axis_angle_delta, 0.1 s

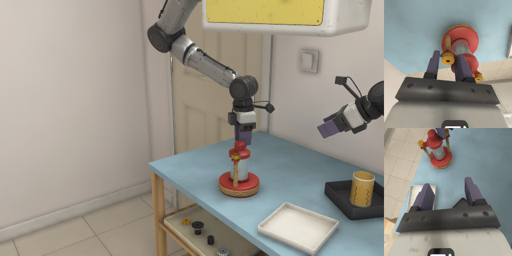R 278 -4 239, -17 80 -58, 98 22 0, 66. L 225 253 153, 0 0 -100, -58 -82 0, 35. Base. Camera -713 -417 598, 68 65 -33, 69 -73 -3

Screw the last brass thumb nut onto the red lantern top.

right position: 0.0 0.0 0.0
left position: 0.0 0.0 1.2; rotation: 0.76 -0.52 0.39 0.1
base: 0.0 0.0 0.0
